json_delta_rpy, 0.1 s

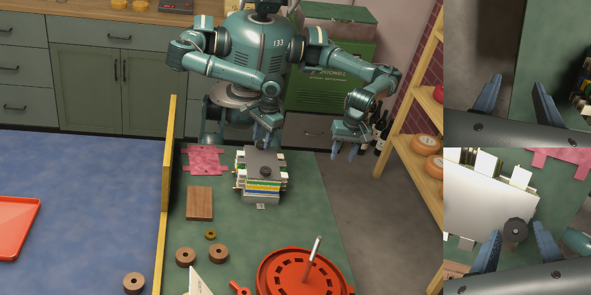R 444 3 139, 0 0 -100, -83 -56 0, 46. L 538 246 168, 1 0 -100, -7 -100 0, 45. Base. Camera 1625 -255 989, -80 9 -60, 3 99 11

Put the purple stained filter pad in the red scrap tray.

{"right": {"position": {"x": -8.0, "y": -8.8, "z": 4.2}, "rotation": {"roll": 0.0, "pitch": 0.0, "yaw": -2.1}}}
